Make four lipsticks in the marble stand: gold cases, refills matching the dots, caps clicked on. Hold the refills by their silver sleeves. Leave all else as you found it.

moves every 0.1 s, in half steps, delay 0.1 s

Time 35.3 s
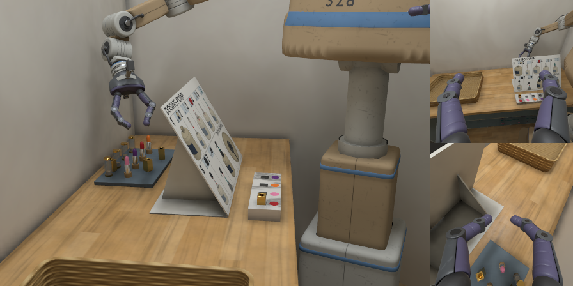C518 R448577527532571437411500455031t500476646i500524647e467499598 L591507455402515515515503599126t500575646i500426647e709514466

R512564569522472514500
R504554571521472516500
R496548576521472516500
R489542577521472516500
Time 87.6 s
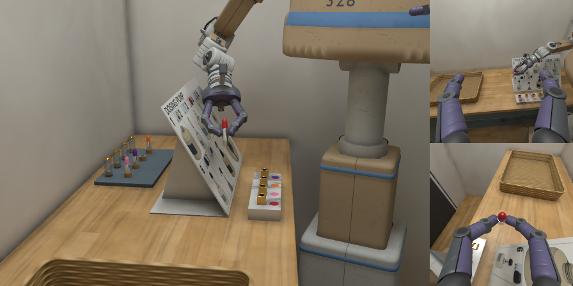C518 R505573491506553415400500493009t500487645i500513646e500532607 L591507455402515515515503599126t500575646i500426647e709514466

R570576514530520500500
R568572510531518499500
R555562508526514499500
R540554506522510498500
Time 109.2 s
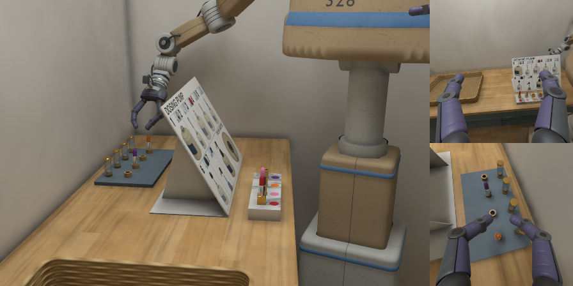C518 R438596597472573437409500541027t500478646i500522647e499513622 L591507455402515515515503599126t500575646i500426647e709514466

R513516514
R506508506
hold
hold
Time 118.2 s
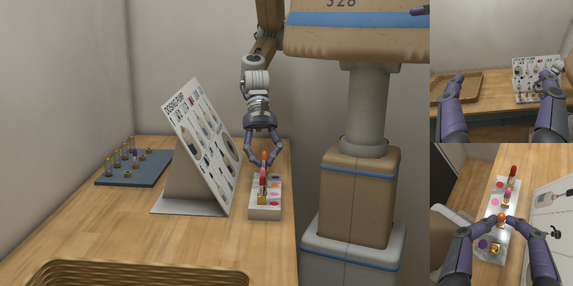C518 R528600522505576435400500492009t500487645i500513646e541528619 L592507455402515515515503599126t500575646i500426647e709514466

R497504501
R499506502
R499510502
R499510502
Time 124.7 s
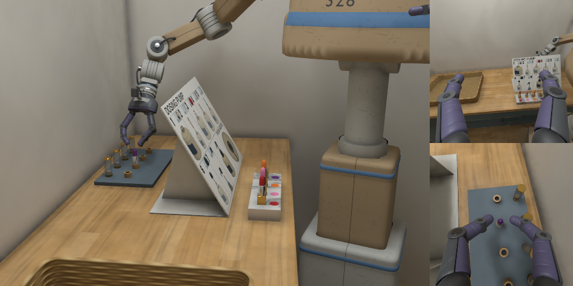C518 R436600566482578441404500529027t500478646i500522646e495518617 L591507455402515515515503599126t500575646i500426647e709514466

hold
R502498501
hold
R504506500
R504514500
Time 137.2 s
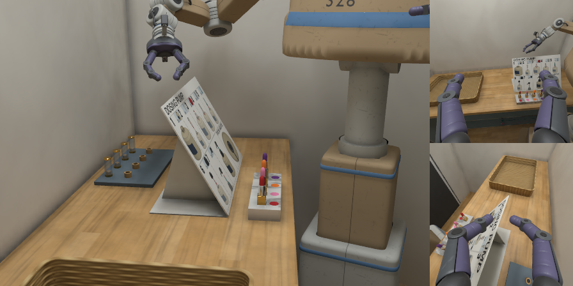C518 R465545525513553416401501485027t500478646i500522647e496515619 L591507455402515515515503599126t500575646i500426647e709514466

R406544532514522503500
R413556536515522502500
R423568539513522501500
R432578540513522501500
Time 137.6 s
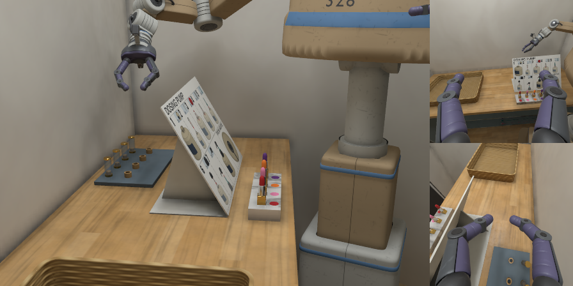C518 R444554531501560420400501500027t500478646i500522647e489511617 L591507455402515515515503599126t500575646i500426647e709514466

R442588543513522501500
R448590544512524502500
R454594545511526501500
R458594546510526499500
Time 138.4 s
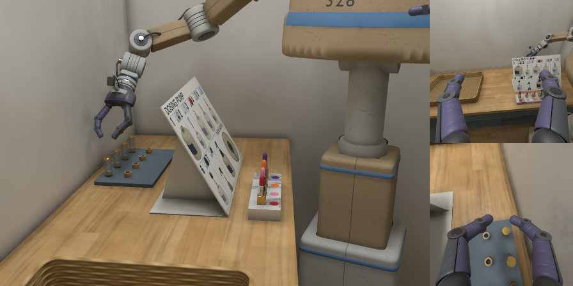C518 R421591548478571433405501532027t500478646i500522647e485519608 L591507455402515515515503599126t500575646i500426647e709514466

R497544510503506499500
R500526504
hold
R503502502
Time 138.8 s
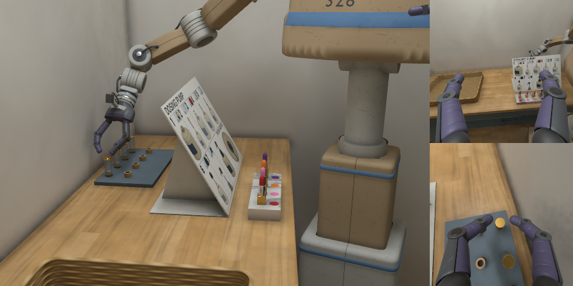C518 R419602551475572435407500537027t500478646i500522647e484522603 L591507455402515515515503599126t500575646i500426647e709514466

hold
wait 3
R504496500
hold
R504496500
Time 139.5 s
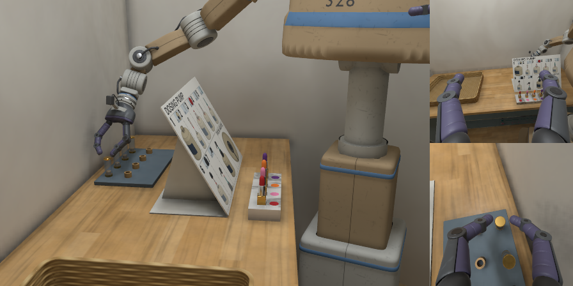C518 R419602551475572435407500537027t500478646i500522647e484523603 L591507455402515515515503599126t500575646i500426647e709514466

hold
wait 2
R503504502
R505512503
R503520502
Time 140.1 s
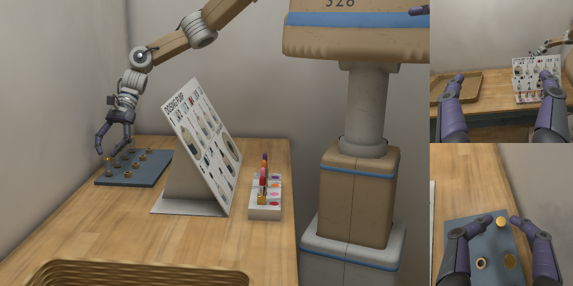C518 R419603551475572435407500537027t500478646i500522647e484523603 L591507455402515515515503599126t500575646i500426647e709514466

R503524502
R502518501
R503510502
R503502502
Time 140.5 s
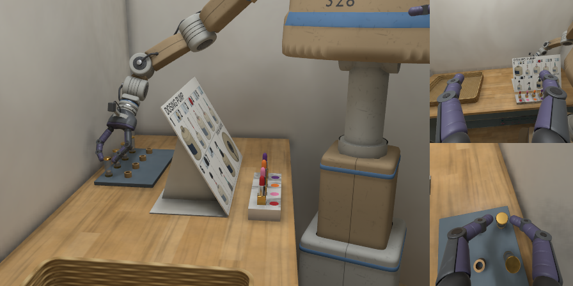C518 R420608551475572435407500537027t500478646i500522647e483524599 L591507455402515515515503599126t500575646i500426647e709514466

hold
hold
R500500500t500505500i500495500
R500502500
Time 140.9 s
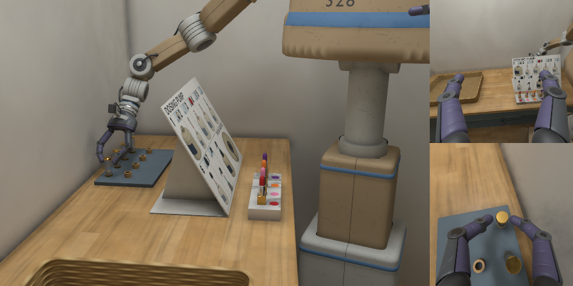C518 R420608551475572435407500537027t500478646i500522647e483525599 L591507455402515515515503599126t500575646i500426647e709514466

Rt500505500i500495500
Rt500505500i500495500
Rt500503499i500496499
Rt500508497i500488496
Rt500513494i500480491
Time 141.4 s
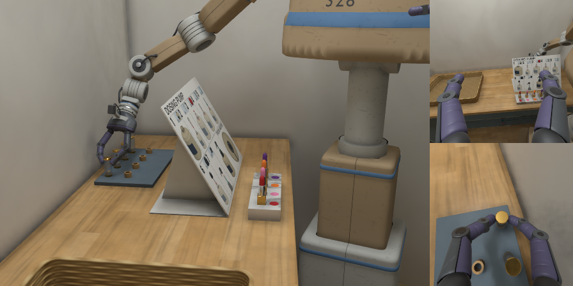C518 R420609551475572435407500537018t500483647i500518647e482525598 L591507455402515515515503599126t500575646i500426647e709514466

Rt500515493i500477489
R502488501t500515494i500477490
R502476501t500515494
R504464500
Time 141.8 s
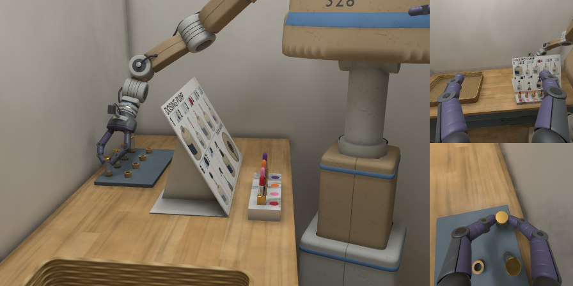C518 R419608551475572435407500537015t500484646i500516646e482525599 L591507455402515515515503599126t500575646i500426647e709514466

R507456499499498502500
R514440496497494501500e514476540
R523420492495492502500e518470549
R537408484489486503500
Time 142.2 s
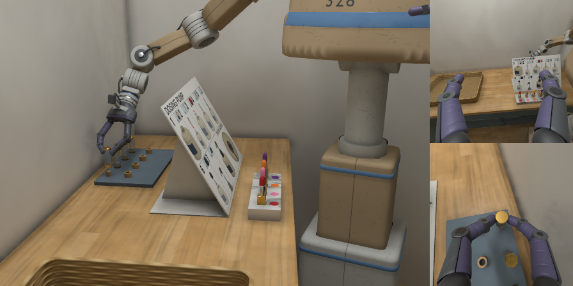C518 R421599550475572435406500535015t500484646i500516646e485522606 L591507455402515515515503599126t500575646i500426647e709514466

R546404475486480504500
R550402468489478503500
R548404463490476501500
R548404456491476500500
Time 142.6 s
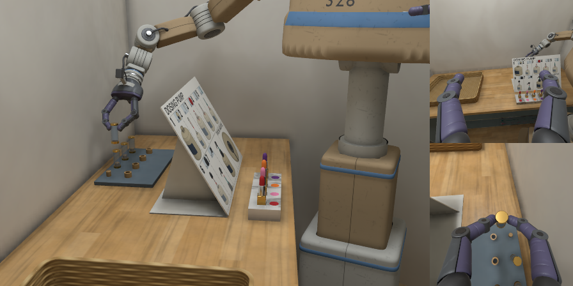C518 R429580546482567428403500524015t500484646i500516646e490516615 L591507455402515515515503599126t500575646i500426647e709514466

R543408451494476499500
R541408443497474501500
R540412440498474499500
R544416433498476499500
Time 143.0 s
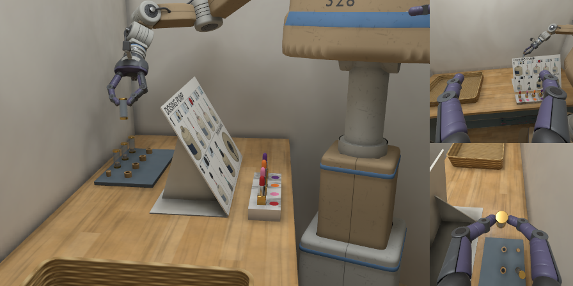C518 R438561535495564423400500507015t500484646i500516646e488511616 L591507455402515515515503599126t500575646i500426647e709514466

R546422430498476499500
R551430425498476499500e456468473
R555440426498476499500
R564452423496476500500
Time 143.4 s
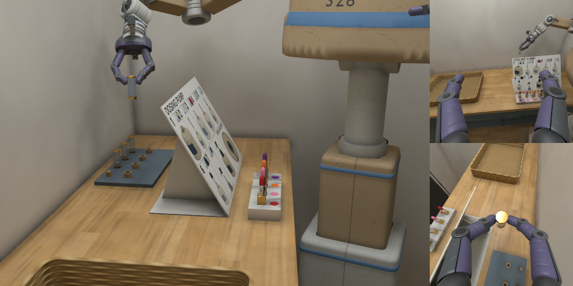C518 R448545520508564424401500489015t500484646i500516646e480505612 L591507455402515515515503599126t500575646i500426647e709514466

R569460422494478499500
R575474423492480498500
R581488424490484497500
R583508434484492496500e489502482
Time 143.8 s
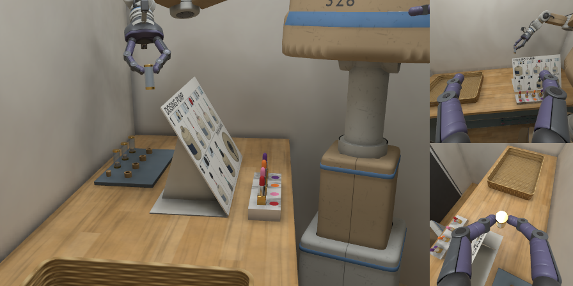C518 R462537503521562424404500474015t500484646i500516646e472501604 L591507455402515515515503599126t500575646i500426647e709514466

R587528443481498494500
R588552458478504494500
R585566472478510494500
R582576484482516495500
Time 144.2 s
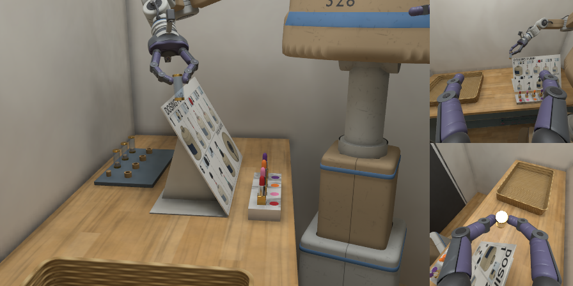C518 R480543490525552418404500471015t500484646i500516646e472504602 L591507455402515515515503599126t500575646i500426647e709514466

R584582494486520497500
R582582505494520499500
R584582510502520501500
R585576516512520502500
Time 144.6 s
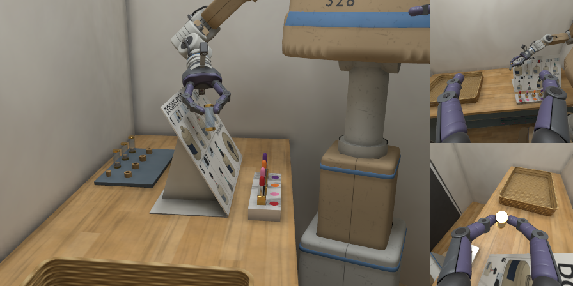C518 R497559488515544411401500483015t500484646i500516646e488524606 L591507455402515515515503599126t500575646i500426647e709514466

R585570520524518502500
R581562523531516501500
R573554520534514501500
R560544520531510501500
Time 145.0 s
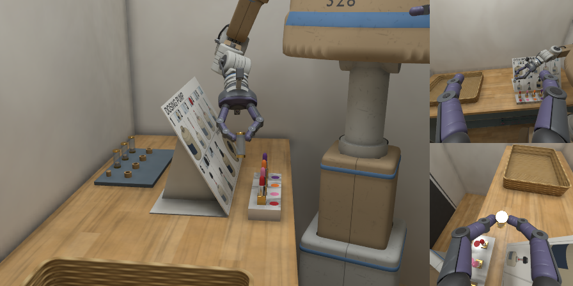C518 R514575491503557418400500496015t500484646i500516646e511537607 L591507455402515515515503599126t500575646i500426647e709514466

R548538517528506499500
R530530512519504499500
R512522507509502500500
R504510505
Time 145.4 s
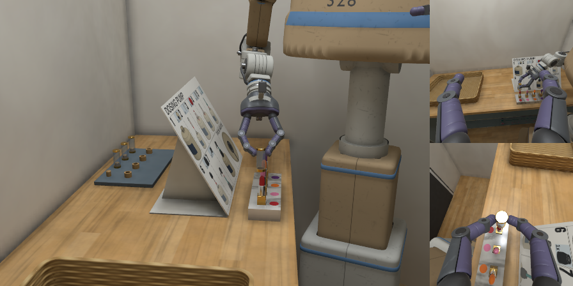C518 R524584495499571430400500502015t500484646i500516646e528542604 L592507455402515515515503599126t500575646i500426647e709514466

hold
hold
hold
hold
R496500503
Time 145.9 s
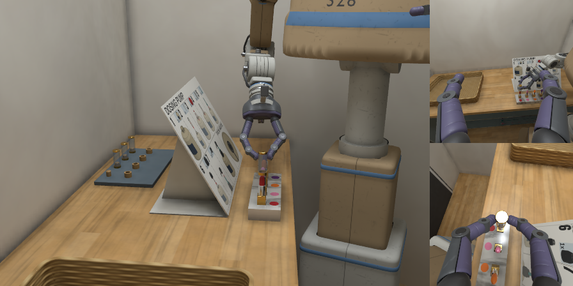C518 R525586495498572431400500502015t500484646i500516646e530543603 L592507455402515515515503599126t500575646i500426647e709514466

R495500504
hold
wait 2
R501500503
R501504503
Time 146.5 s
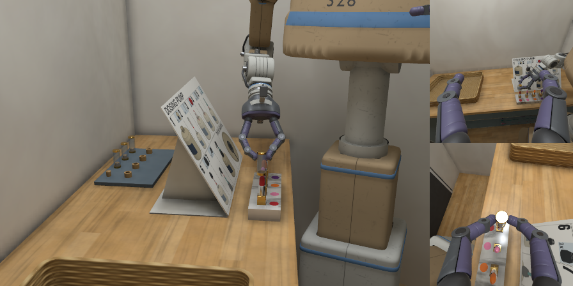C518 R524586495498572431400500502015t500484646i500516646e529542604 L592507455402515515515503599126t500575646i500426647e709514466

R500512504
R500518504
R500522504
R501526503
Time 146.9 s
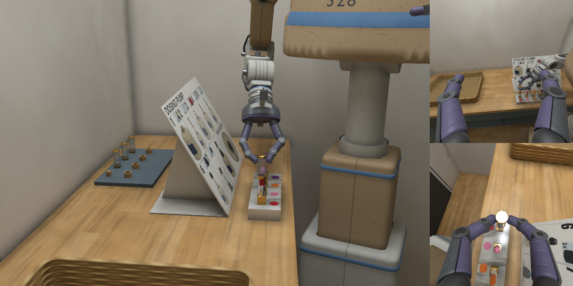C518 R524589495498572431400500502015t500484646i500516646e530542604 L592507455402515515515503599126t500575646i500426647e709514466

R501526503
R499524502
R499524502
R498522503
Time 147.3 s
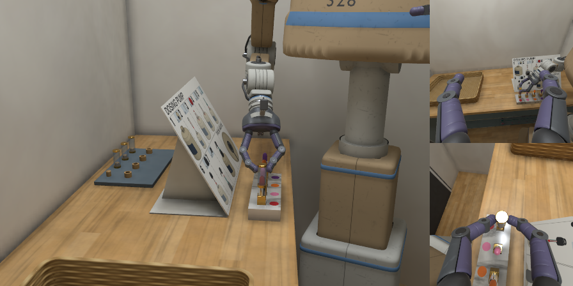C518 R525594495498572430400500502015t500484646i500516646e531543603 L592507455402515515515503599126t500575646i500426647e709514466

R498516503
R499510502
R499506502
hold
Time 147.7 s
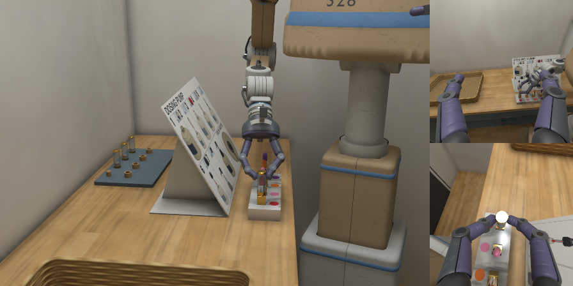C518 R524598495498572430400500502015t500484646i500516646e531543602 L592507455402515515515503599126t500575646i500426647e709514466

hold
hold
R501498503t500508497i500488496
R499496502t500501500i500499500
R499496502t500498500i500502500
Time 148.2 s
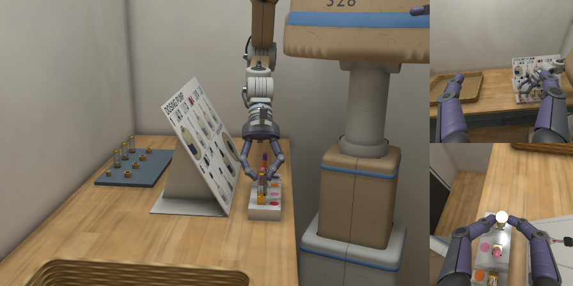C518 R524599495498572430400500502015t500484646i500516646e531543602 L592507455402515515515503599126t500575646i500426647e709514466

R499496502t500496500i500504500
R499490502
R498482503
R498476503t500498500
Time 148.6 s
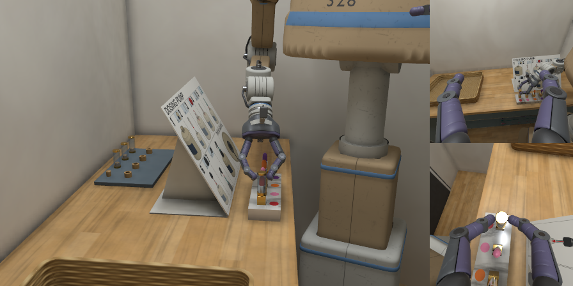C518 R524598495498572431400500502022t500481646i500520647e531543602 L592507455402515515515503599126t500575646i500426647e709514466

R501472503i500501500
R501476503
R499480502t500499500i500501500
R499488502
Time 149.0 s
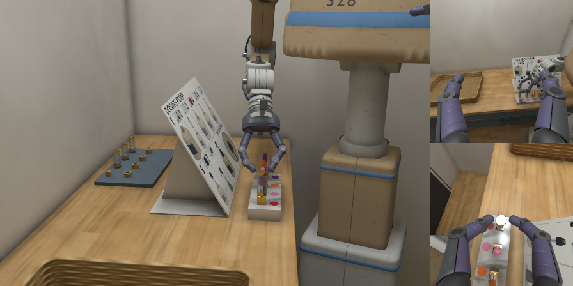C518 R524593495498572431400500502025t500479646i500521647e531543603 L592507455402515515515503599126t500575646i500426647e709514466

hold
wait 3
R501498503
hold
hold
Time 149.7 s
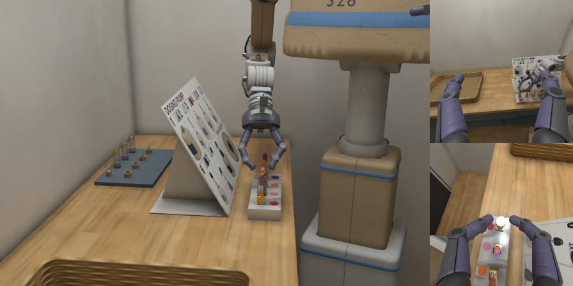C518 R524592495498572431400500502027t500478646i500521647e531543603 L592507455402515515515503599126t500575646i500426647e709514466

hold
R500498504t500505500i500495500
R500496504
R500496504t500505500i500495500
Rt500505500i500495500
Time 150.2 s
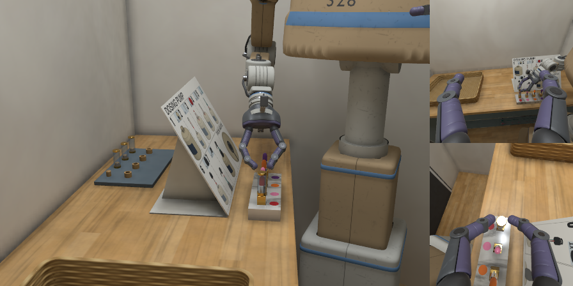C518 R525592495498572430400500502019t500482646i500518647e531542603 L592507455402515515515503599126t500575646i500426647e709514466

Rt500505500i500495500
R499500502t500505500i500495500
Rt500502500i500497500
R499500502t500505498i500491497
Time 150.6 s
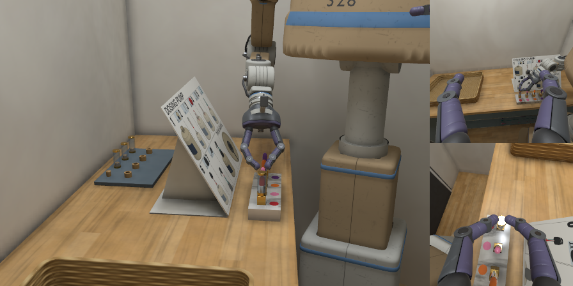C518 R525592495498572431400500502008t500488646i500513647e531542604 L592507455402515515515503599126t500575646i500426647e709514466

R501504503t500501500i500498500
R500508504t500508497i500488495
R500510504t500498501i500501501
R498512503t500506498i500490496
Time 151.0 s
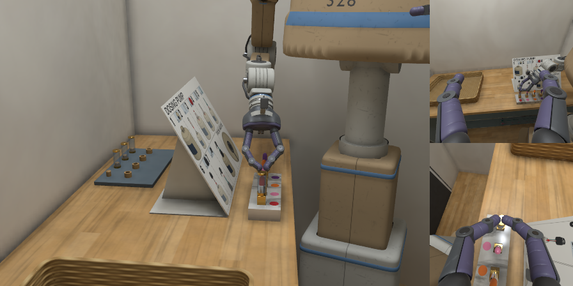C518 R525593496498572430400500502000t500492645i500506645e531542603 L592507455402515515515503599126t500575646i500426647e709514466

R498514503t500498501i500504502
R498518503t500499501i500506503
R500522504i500508504
R500526504i500509505
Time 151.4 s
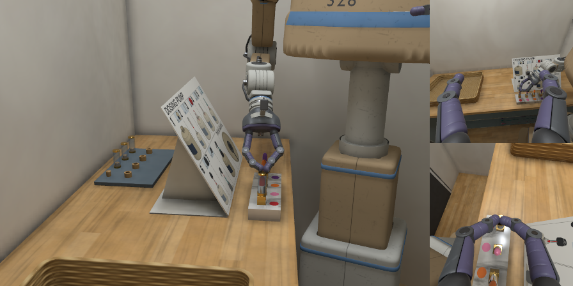C518 R525594495498571429400500502000t500490646i500504643e531542603 L592507455402515515515503599126t500575646i500426647e709514466

Ri500510506
Rt500503499i500503503
Rt500508496i500494498
Rt500513494i500487495
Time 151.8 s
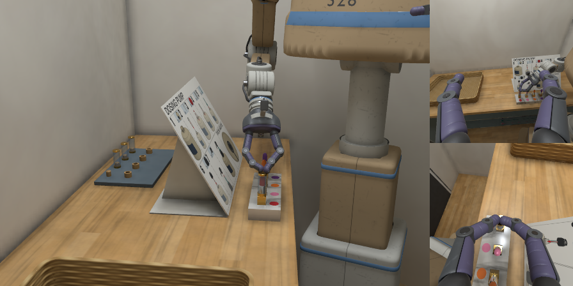C518 R525594495498570429400499502000t500490646i500504643e531542603 L592507455402515515515503599126t500575646i500426647e708514466

Ri500487495
R499518506t500507496i500495498
R497510505t500494500i500510503
R498500503t500486501i500520505
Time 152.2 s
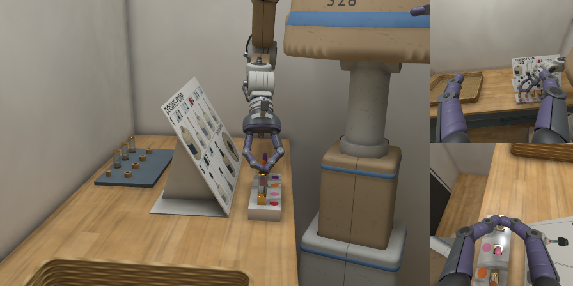C518 R525594495498571429400500502000t500491645i500503642e531542604 L592507455402515515515503599126t500575646i500426647e708514466

R498488503t500484502i500522505
R496478503i500523505
R489466499496498500500t500496500
R473448494487496499500i500503501
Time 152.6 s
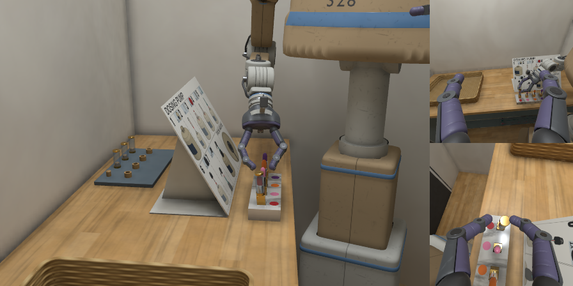C518 R524591496499572430400500502032t500476646i500524647e531542604 L592507455402515515515503599126t500575646i500426647e709514466

R455434491478492499500i500498500
R436426487473488499500
R426420484470486500500
R425418483473486499500
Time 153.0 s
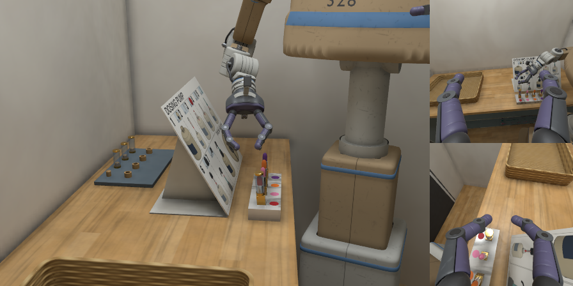C518 R514577493503560420400500496032t500476646i500524647e514538606 L592507455402515515515503599126t500575646i500426647e709514466

R424418485477488496500
R422420488485490498500
R419422494491490500500
R415424501498492499500
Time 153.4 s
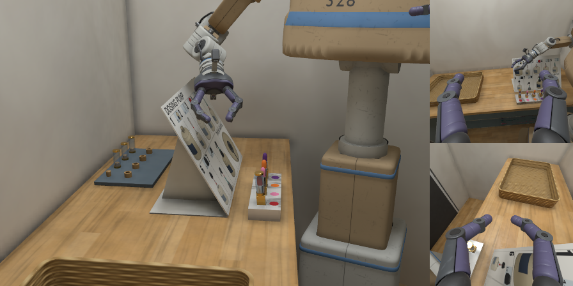C518 R497560489511548413401500487031t500476646i500524647e492527607 L591507455402515515515503599126t500575646i500426647e709514466

R408428508504494500500
R406442521508500502500
R405456531508504502500
R401472546509508500500
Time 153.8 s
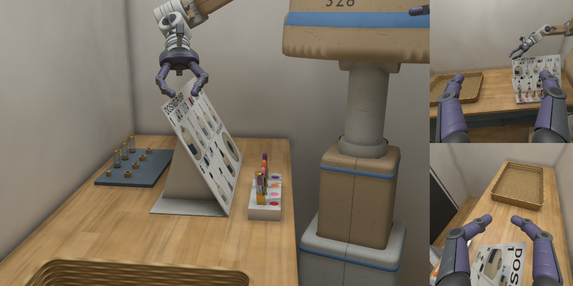C518 R478547492514551415401500484031t500476646i500524647e477510606 L591507455402515515515503599126t500575646i500426647e709514466

R403488554508510502500
R406504562508514502500
R408516566506516501500
R417530566504516500500e520516513
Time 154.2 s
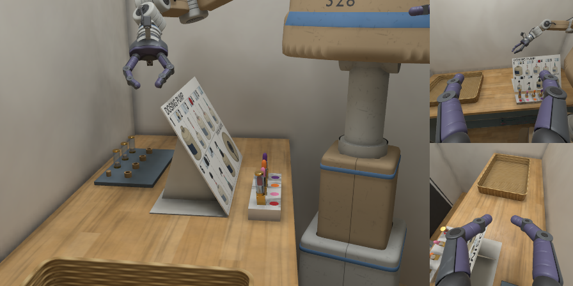C518 R457546503508556417400501491031t500476646i500524647e478505609 L591507455402515515515503599126t500575646i500426647e709514466

R423540567506518501500
R429552570506518501500
R438562571506518501500
R447568571506518501500
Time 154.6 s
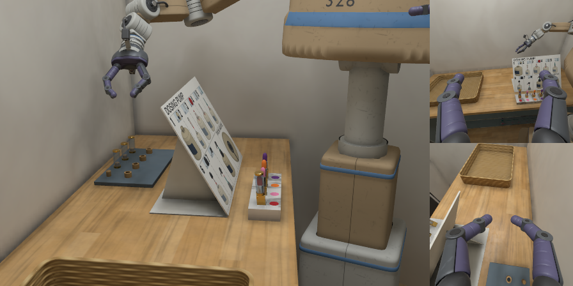C518 R441555517498559419400501503031t500476646i500524647e481508612 L591507455402515515515503599126t500575646i500426647e709514466

R454570570506518501500
R462574573509518500500
R466574577509518500500
R473568581510518499500
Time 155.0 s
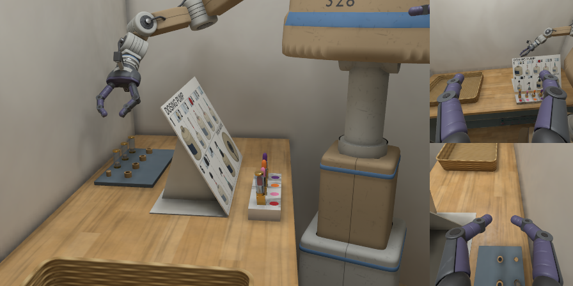C518 R431571532488563423401501515031t500476646i500524647e484510614 L591507455402515515515503599126t500575646i500426647e709514466

R477566586513518498500
R480562589514516499500
R481558590514516499500
R483554587514516496500
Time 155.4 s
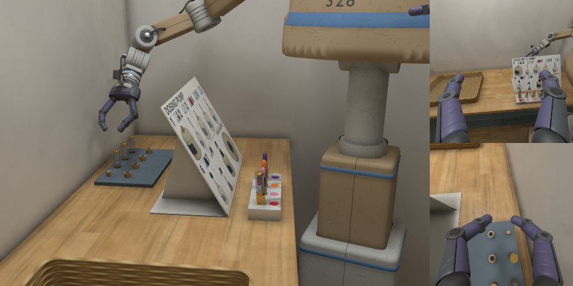C518 R425585551480569430404500527031t500476646i500524647e487512615 L591507455402515515515503599126t500575646i500426647e709514466

R487556580514514496500
R491550561511510497500
R493546544508508498500
R498534524
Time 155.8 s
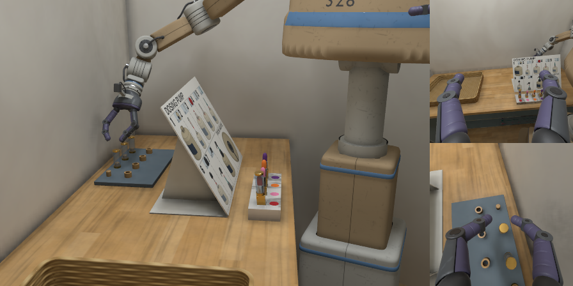C518 R422597566477575438407501536031t500476646i500524647e486513613 L591507455402515515515503599126t500575646i500426647e709514466

R501522510
R501508503
R502500501
hold
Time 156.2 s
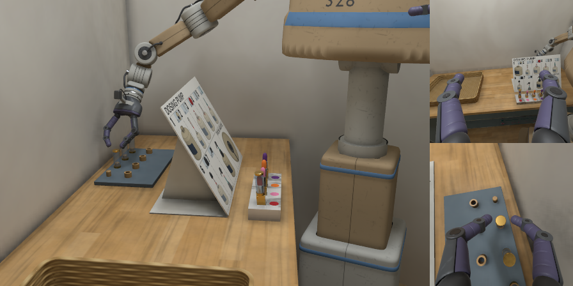C518 R421602568476575439407500537031t500476646i500524647e484515610 L591507455402515515515503599126t500575646i500426647e709514466

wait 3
R503496499
R505496498
R504496500
hold
